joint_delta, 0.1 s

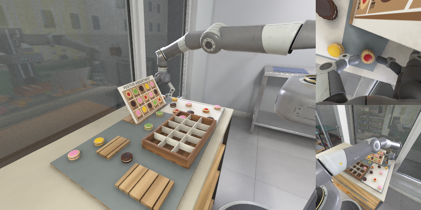R joints 0 82 -28 31 8 88 -71, 810 -72 27, -4 8 -100, 87 50 0, 42, tips 0 -34 158, 30 122 159, 0 32 160, -30 124 157. Torso joints 880. Base. Camera 123 677 414, 64 -65 -41, -72 -69 -1

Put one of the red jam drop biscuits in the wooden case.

R500499500501501499500501t500500500i500503497m500500500r500500500 B500500500
